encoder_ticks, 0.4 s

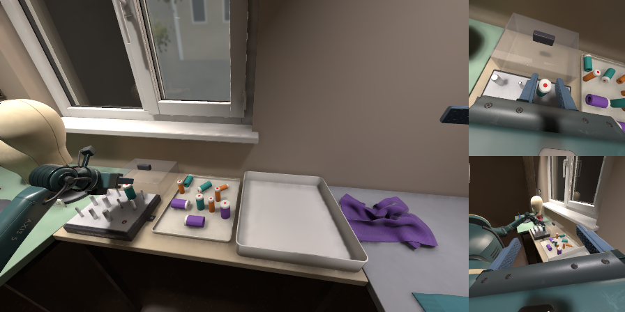R joints 14 52 67 138 -50 83 -4, 235 -274 430, 58 81 -7, 81 -57 17, 110. L joints 34 45 -15 96 -130 67 4, 612 346 127, 74 -18 -65, -22 -98 2, 35. Torso joints 319. Base. Camera 119 -9 492, 86 -9 -50, -10 -99 0
2212,2644,2806,3613,1476,2997,2003,110,2435,2559,1878,3135,573,2810,2092,35,319,0,0,2048

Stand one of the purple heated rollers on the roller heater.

2212,2644,2806,3613,1476,2997,2003,110,2518,2527,1863,3128,566,2970,2254,45,319,0,0,2048
